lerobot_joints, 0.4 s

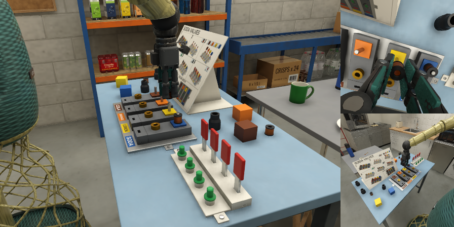R joints 137 43 39 119 -67 -63 53, 642 -223 115, 0 -1 -100, 4 -100 1, 23. Torso joints 592. Base. Camera 445 -998 405, 23 88 -42, 96 -27 -4
{"j1.pos": 136.7, "j2.pos": 42.9, "j3.pos": 39.0, "j4.pos": 118.6, "j5.pos": -66.6, "j6.pos": -63.4, "j7.pos": 52.9, "grip.pos": 21, "t1.pos": 592.0, "forward.pos": 0.0, "left.pos": 0.0, "turn_left.pos": 0.0}

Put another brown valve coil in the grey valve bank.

{"j1.pos": 136.3, "j2.pos": 42.8, "j3.pos": 39.1, "j4.pos": 118.6, "j5.pos": -66.6, "j6.pos": -63.0, "j7.pos": 53.1, "grip.pos": 0, "t1.pos": 591.8, "forward.pos": 0.2, "left.pos": 0.0, "turn_left.pos": 0.0}
